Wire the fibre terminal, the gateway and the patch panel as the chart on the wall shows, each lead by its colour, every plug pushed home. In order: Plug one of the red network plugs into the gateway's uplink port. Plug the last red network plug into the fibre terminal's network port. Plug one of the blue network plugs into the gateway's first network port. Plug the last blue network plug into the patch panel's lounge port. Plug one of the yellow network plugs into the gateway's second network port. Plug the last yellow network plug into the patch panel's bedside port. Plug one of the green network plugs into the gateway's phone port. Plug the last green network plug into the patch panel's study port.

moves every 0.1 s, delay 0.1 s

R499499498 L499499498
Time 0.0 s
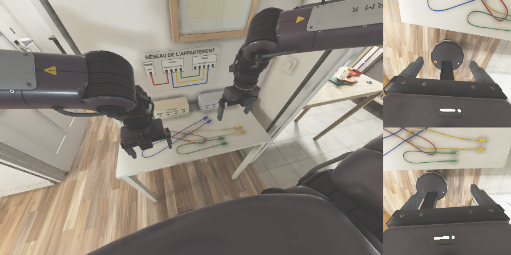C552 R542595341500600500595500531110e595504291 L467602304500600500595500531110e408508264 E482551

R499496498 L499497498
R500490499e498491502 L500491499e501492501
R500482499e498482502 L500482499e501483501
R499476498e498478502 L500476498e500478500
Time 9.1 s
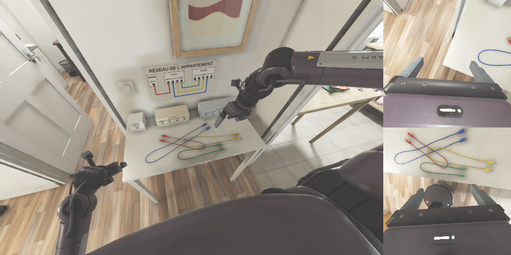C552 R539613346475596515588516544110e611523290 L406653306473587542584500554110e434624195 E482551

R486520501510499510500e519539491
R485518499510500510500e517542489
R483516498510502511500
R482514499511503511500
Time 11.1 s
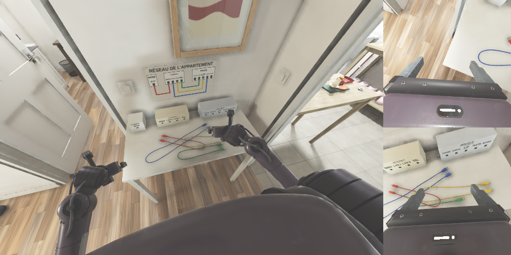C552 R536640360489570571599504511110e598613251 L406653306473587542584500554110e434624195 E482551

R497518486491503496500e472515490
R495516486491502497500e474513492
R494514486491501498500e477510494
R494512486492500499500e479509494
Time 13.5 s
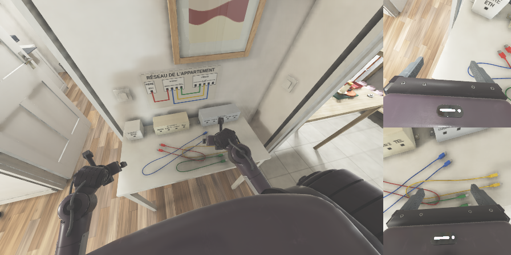C552 R531654348496587550600500508110e576624240 L406653306473587542584500554110e433624192 E482551

B533485503
B522491502
B509496501
hold
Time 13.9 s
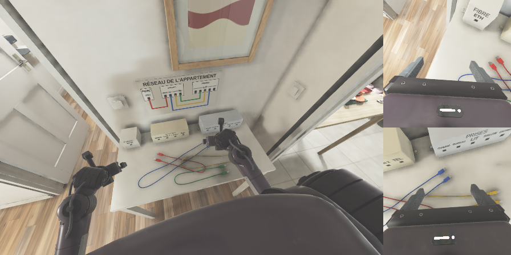C552 R531654346496587550600500508110e576623240 L406653304473587542584500554110e433623192 E482551

hold
hold
hold
hold
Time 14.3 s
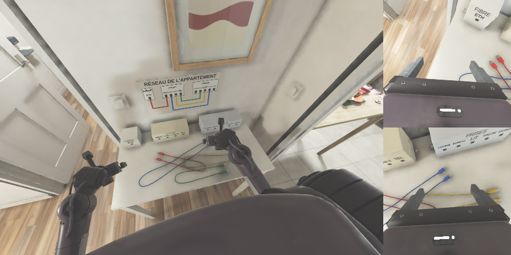C551 R531653348496586550600500508110e577624244 L406653306473586542584500554110e434624196 E482551

hold
hold
hold
hold
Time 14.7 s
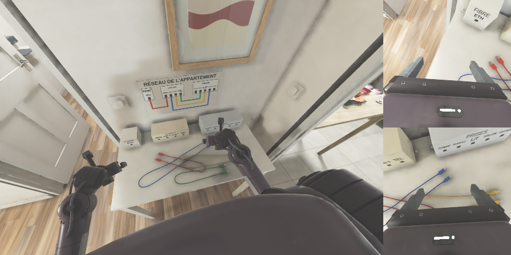C552 R531653348496587550600500508110e576624243 L406653306473587542584500554110e434624195 E482551

R500500499500500500489 L507502506500497499489
R500500500500500500462 L515505514499493497460
L525509523498487495500
R500499500500500500460 L535512531497482493460
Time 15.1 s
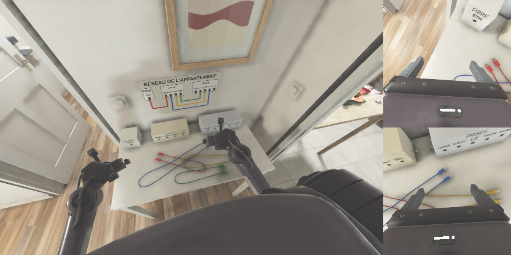C552 R531653348496586550600500508101e576624243 L411655310473588539580498560105e429623198 E482551

R501499499500500500460 L540513536497480493460
R501500499500500500460 L543514538498479494460
R501500499500500500465 L543516537498478494460
L543519536498478495472
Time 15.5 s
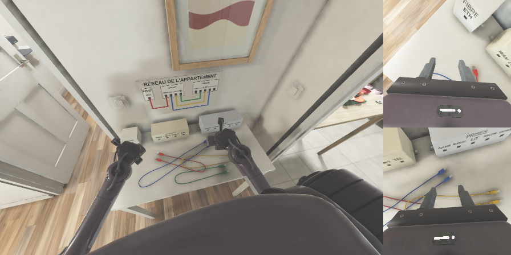C552 R531653348496587550600500508044e577624243 L428662326471592526556494582047e420623222 E482551

L541520535498479496500
L537519532498481497500
L528515523499486497500
L518510514500492498500
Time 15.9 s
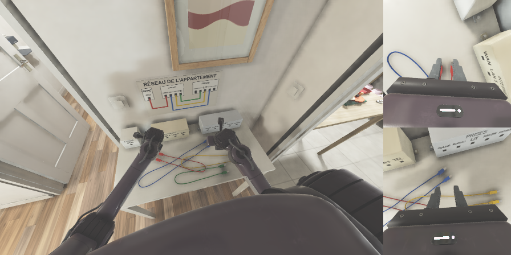C552 R531653347496587550600500508030e576624242 L444670341469594513528496596026e430620246 E482551

L508504505500496499500
hold
L499500499
hold
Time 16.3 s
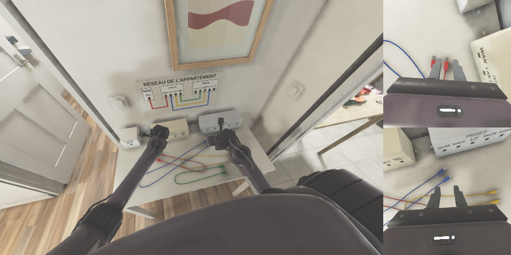C552 R531653347496587550600500508030e576624242 L448672344469594511522496597026e435619252 E482551

hold
L500504499500501500500
L500510499500502499500
L500516500501502499500
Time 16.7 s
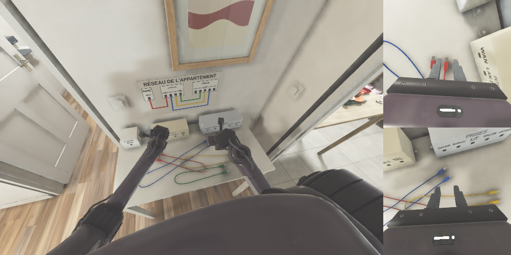C552 R531653347496587550600500508030e576624242 L448674344469595512523496597026e435619252 E482551

L499519500501502500500
L499519500
L500516500
L500511499
